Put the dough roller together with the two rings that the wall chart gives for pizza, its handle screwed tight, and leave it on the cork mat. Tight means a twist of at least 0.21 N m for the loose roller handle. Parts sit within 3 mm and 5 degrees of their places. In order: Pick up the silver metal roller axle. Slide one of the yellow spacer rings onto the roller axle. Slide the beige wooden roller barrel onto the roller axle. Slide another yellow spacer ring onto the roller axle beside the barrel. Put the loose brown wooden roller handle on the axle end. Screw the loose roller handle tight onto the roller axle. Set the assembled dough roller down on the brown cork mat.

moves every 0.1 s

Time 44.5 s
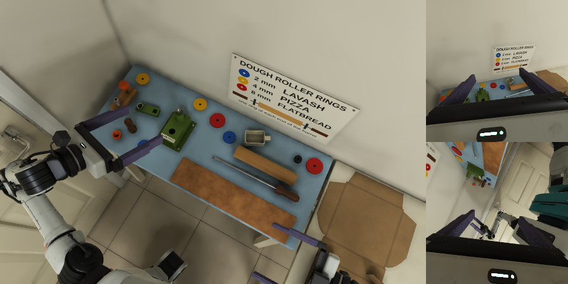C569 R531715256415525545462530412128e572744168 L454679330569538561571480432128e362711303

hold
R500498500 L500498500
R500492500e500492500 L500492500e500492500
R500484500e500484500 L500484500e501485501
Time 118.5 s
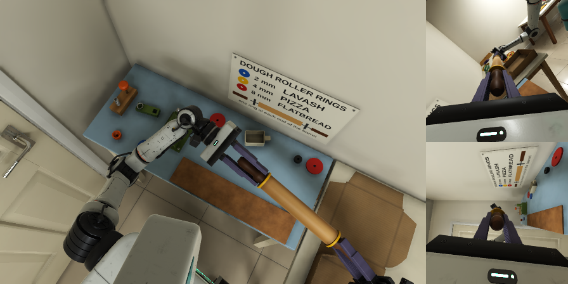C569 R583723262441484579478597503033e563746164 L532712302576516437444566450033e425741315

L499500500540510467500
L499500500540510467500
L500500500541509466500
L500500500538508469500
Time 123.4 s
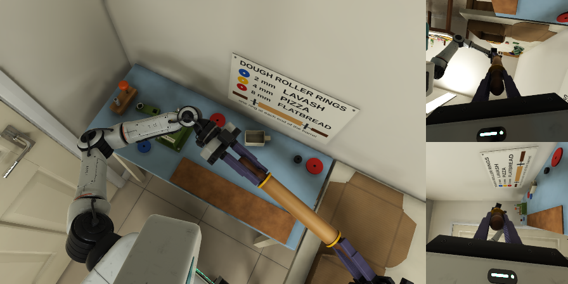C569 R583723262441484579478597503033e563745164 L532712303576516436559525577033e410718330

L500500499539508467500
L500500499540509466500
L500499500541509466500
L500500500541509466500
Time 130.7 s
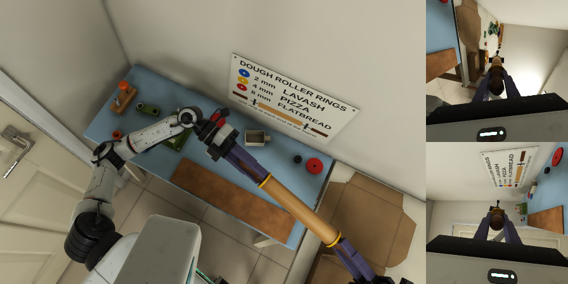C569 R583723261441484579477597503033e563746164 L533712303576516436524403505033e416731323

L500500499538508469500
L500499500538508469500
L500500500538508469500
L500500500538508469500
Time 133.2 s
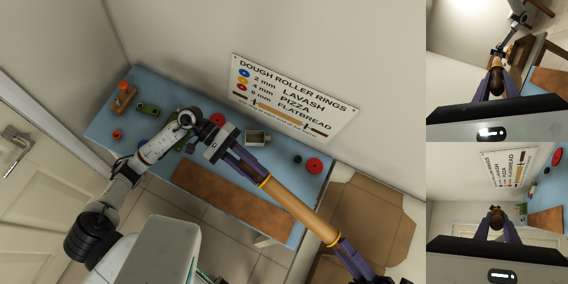C569 R583723262441484579477597503033e563746164 L533712302576516437457585470033e427743313

L500499500516504487500
L500500500526506478500e507504495
R499498499501499502500 L500500500519504484500
hold
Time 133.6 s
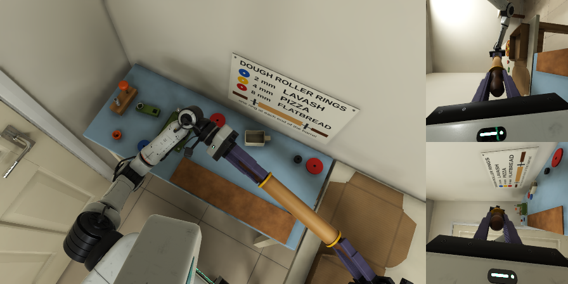C569 R583723262442484580478597503033e563746164 L533712302575516436476597496033e429744312

hold
R499499500500498503500
hold
hold
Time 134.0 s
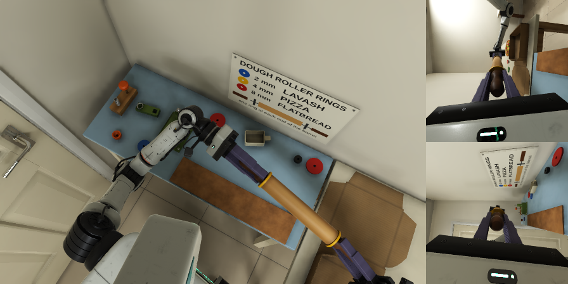C569 R583723262441484579477597503033e563746164 L533712302575516436476597495033e429744312

L500500500516503486500
L500500500529506476500
L500499500521504483500
hold
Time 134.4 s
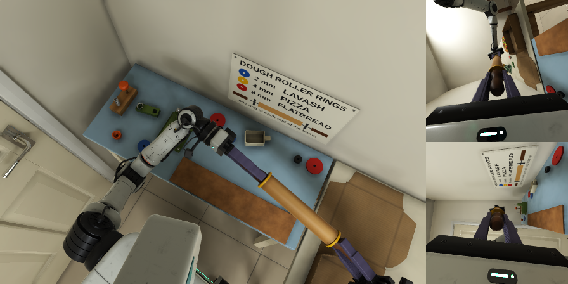C569 R583723262441484579477597503033e563746164 L533712303576516437498597522034e430744311

hold
hold
R500498500500500501500 L500500499511503491500
L500500499519504483500
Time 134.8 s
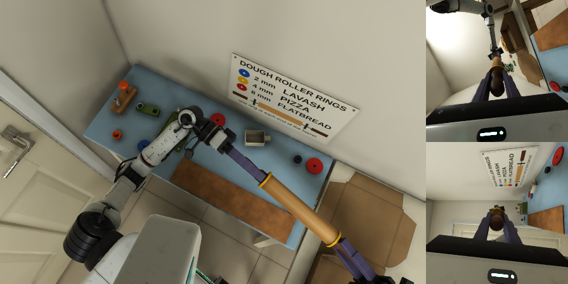C569 R583723262441484579477597503033e563746164 L533712302576516436508594533033e430744311

L500500500514503488500
hold
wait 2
L500500500501500499513
hold
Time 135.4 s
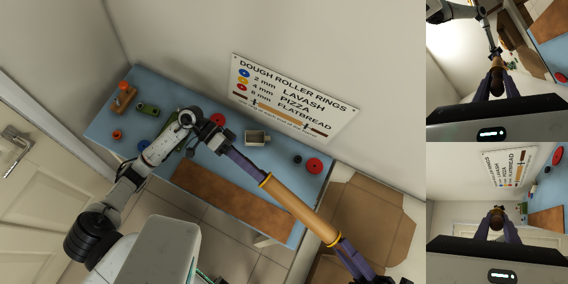C569 R583723262441484579477597502033e563746164 L533712303576516436515590540033e431745310

hold
hold
R500498500501500501500
L499500499
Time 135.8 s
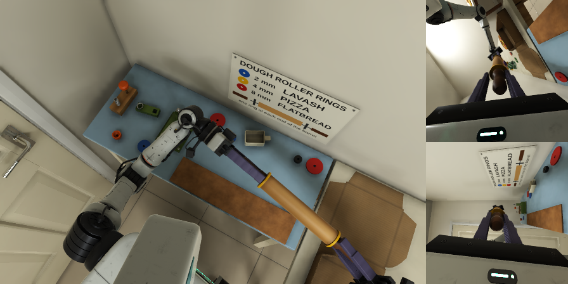C569 R583723262441485579477597501033e564745164 L533712303576516436515590540046e431745310

R500498500503501502500 L499500499491498508500
L500500500474494522500e498498502
L500499500462492531500
L500500500459492534500
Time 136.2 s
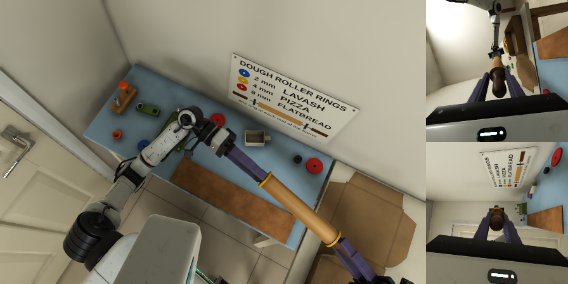C569 R583723262441485579477597502033e563745164 L533712302576516437486599507046e430744311

L499500500459492534500
L499500500459491534500e494497504
L500500500458491534500
L500500500458491534500
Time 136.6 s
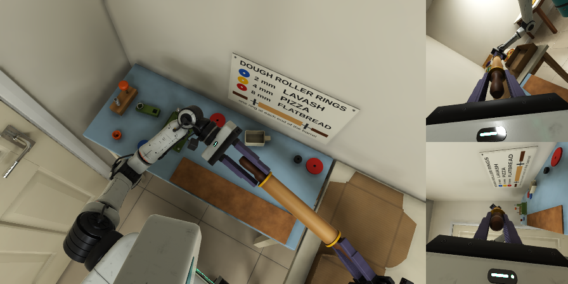C569 R583723262441485579477597502033e563745164 L533712303576516436443563448046e427742314

L500500500459491534500
L499499500459491534500
L499499499459491534500
L500500500459491534500e494494505
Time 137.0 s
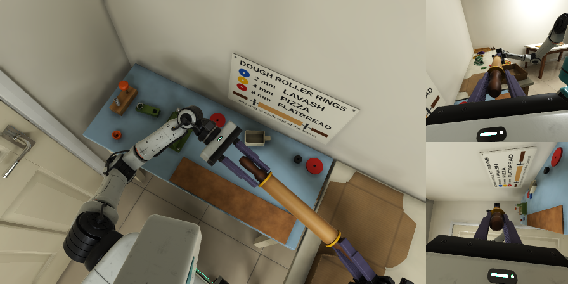C569 R583723262441485579477597502033e563745164 L533712302576516437438486423046e423739317

L500500500459492534500
L500500500459492534500
L500500500459491534500
L499500500459490534500
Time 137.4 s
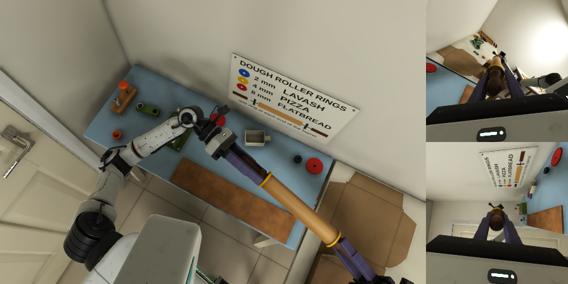C569 R583723262441485579477597502033e563745164 L533712302575516436474418449046e420735320

L499500500459491534500
L500499500459491534500
L500499500459491534500
L499500500459491534500e494491506
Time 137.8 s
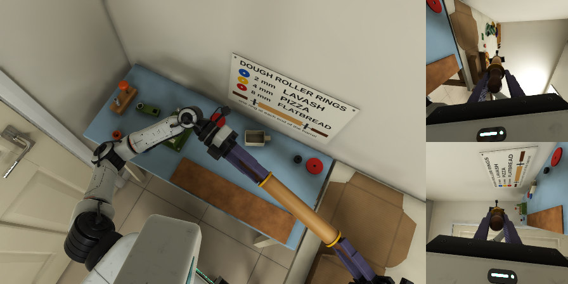C569 R583723262441485579477597502033e563745164 L533712302576516436528404509046e416730323

L500500500459491534500
L500500499459491534500
L499499500459491534500
L499500500459492534500
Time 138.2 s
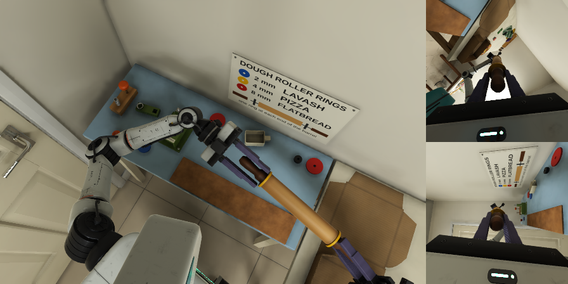C569 R583723262441485579477597502033e563745164 L533712302576516437562454563046e413725326

L500500500459492534500
R500498499502500502500 L500500500459491534500
L500500500468493526500
L499500500485497512500
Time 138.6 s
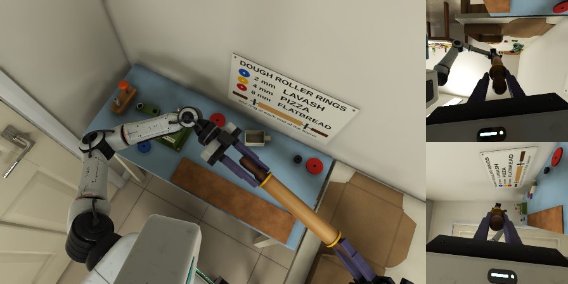C569 R583723261441484579477597502033e563746164 L533712302576516436559527576046e410719329

hold
hold
hold
L502500500500501500500
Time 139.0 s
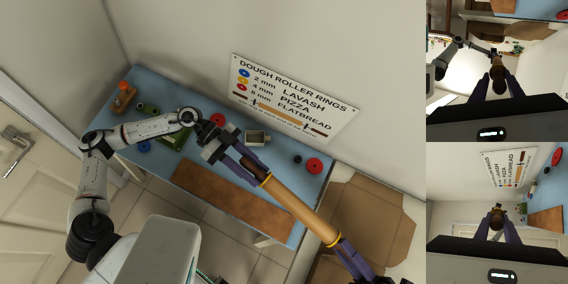C569 R583723261441484579477597502033e563746164 L533712303575516436558531576046e410719329

L503501501500502500460
L502501501500501500460
L501500500500500500460
R499498500 L500500500
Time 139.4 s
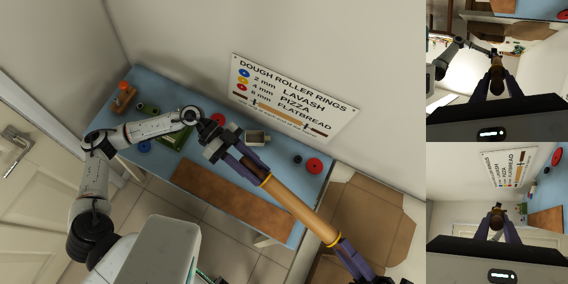C569 R583723261441484579477597502033e563746164 L534713303575516435558531575034e412719330

L500500500500500499460
L500500500500500499490
L500500500503501497490
L500500499518504485490
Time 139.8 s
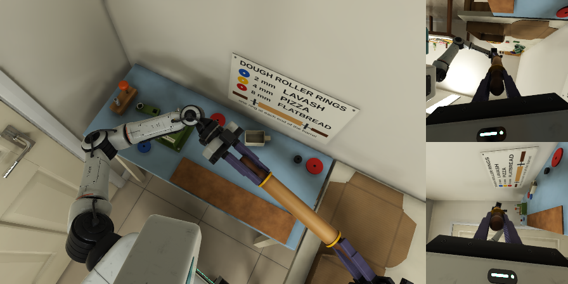C569 R583723261441484579478597503033e563746164 L534713303574515435561524576033e412720329

L500500499534507472500e505514493
R500498500501499503500 L500500500540508466500
L500500500539508466500
L500500500524505479500
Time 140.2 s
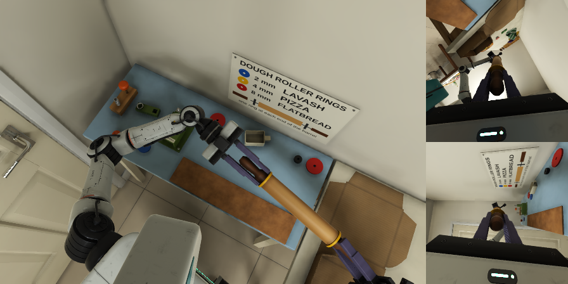C569 R584723262441484579478597503033e563746164 L534713303575516435564455562033e414726326

L500500500509502493500
L500499500
hold
L499500500502501498500
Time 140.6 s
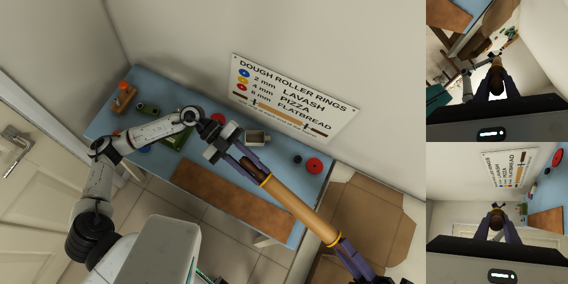C569 R584723262441484579478597503033e563746164 L534713303575516435563451560033e415726326

R499499500500498503500 L499500500509502491500
L500500500516503486500
L500499499512503490500
L500499499505501496500
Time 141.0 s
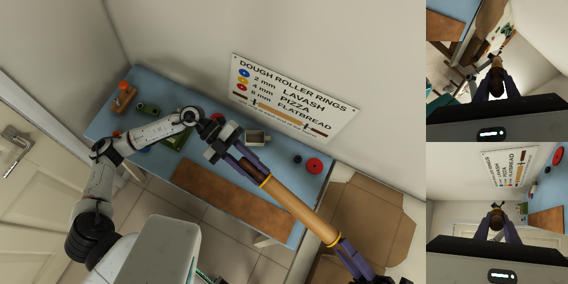C569 R583723262441483579477597503033e563746165 L533713303575516435557435550033e415727325

R499498500
hold
hold
L500500500518504484500
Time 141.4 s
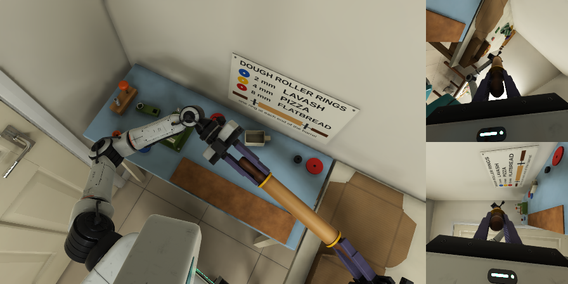C569 R583723262441484579477597503033e563745165 L533713303575516435555431547034e415727325

L500499500535508469500
L500500500541509465500
L501500500539508467500
L500500499525505479500
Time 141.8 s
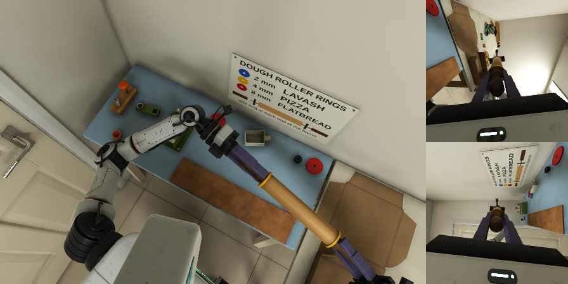C569 R583723261441484579477597502033e563745165 L534713303575516435515401493033e418732323

hold
hold
hold
L500500500518504484500
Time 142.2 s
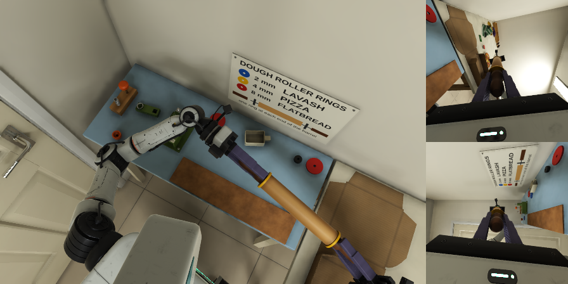C569 R583723262440484579477597503034e564745165 L533713303575516435509401487033e418732322

L500500500536508469500e510511492
R499499500500500502500 L500500500542509465500
L500500499539508467500
L500500499524505479500
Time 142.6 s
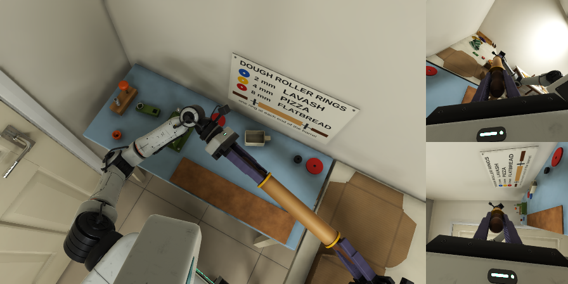C569 R583723262441484579478597503033e563745164 L533713303575515435461430439033e422737319

L501500500509502493500
hold
hold
hold
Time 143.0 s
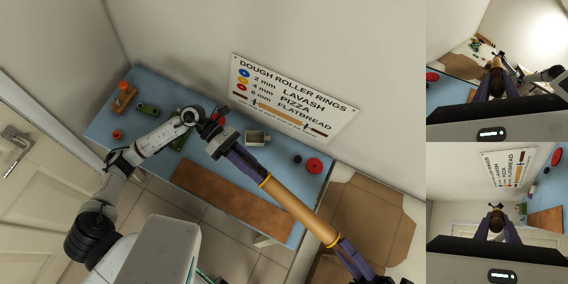C569 R583723262441485579477597502033e563745164 L534713303574515435459433438033e423737319

L500500499518503485500
L500500499536507470500
L500500499542508464500
L500500500539508466500e509509492
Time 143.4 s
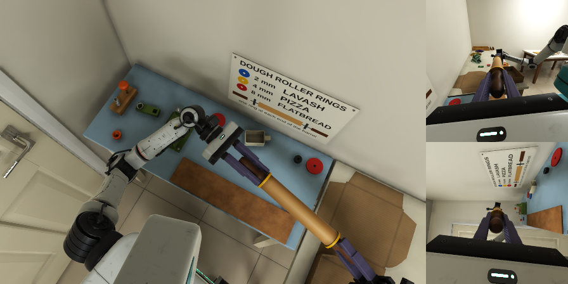C569 R583723262441485579478598502033e563745164 L533713303575515435436491424034e424739317

L501500500524505480500
L501500500510501493500
L500500500503500498500
R499498499501499503500
